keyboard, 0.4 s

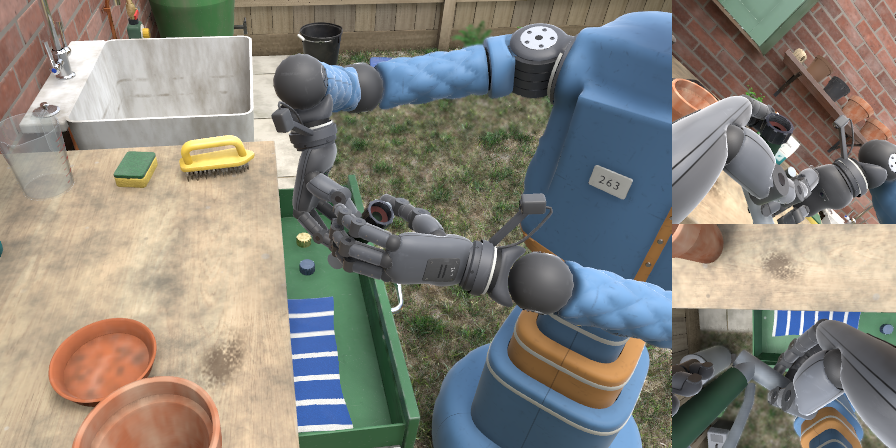R 30 504 574, 69 49 -54, -52 85 10, 17, tips 17 27 124, 25 61 125, 6 61 124, -14 43 57. L 47 424 531, -62 0 79, 78 14 61, 63, tips 17 -7 123, 27 -86 124, 6 -86 125, -16 -86 121. Camera 853, 1 64 77, 100 -2 0

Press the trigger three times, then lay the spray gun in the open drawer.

R> x15 L> x28 thumb 0 -15 0 index -1 16 0 middle 0 15 0 ring 2 14 0
